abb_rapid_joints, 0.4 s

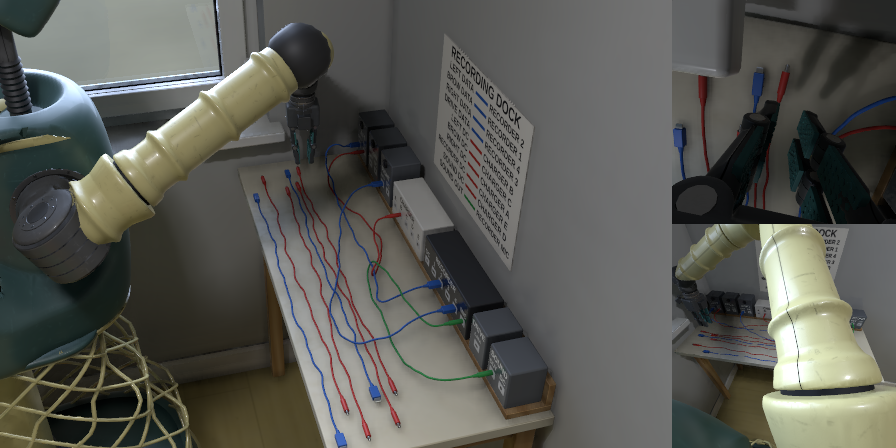R joints 117 -6 55 86 -55 -59 -2, 685 259 840, 0 0 -100, 97 -26 0, 21. Torso joints 534. Base. Camera 76 -1419 1904, 31 75 -59, 92 -38 0
MoveAbsJ [117.1,-5.9,55.5,86.0,-55.0,-59.4,-1.5], vmax, fine, tool0;
g_MoveTo 21.4;
Set_torso [534.3];
Set_base [0.0,0.0,0.0];

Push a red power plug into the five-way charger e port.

MoveAbsJ [115.0,-6.9,54.3,85.8,-56.5,-57.4,-2.6], vmax, fine, tool0;
Set_base [0.1,0.0,0.0];
